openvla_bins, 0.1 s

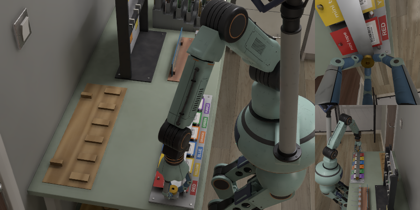R 49 269 1556, 0 73 69, 53 58 -61, 28, tips 0 -22 146, 20 11 145, -18 12 145. Base. Camera 2121, 0 -73 -68

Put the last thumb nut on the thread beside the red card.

128 128 128 128 157 156 24 128 128 128 128 128 128 128 128 128 128 128 128
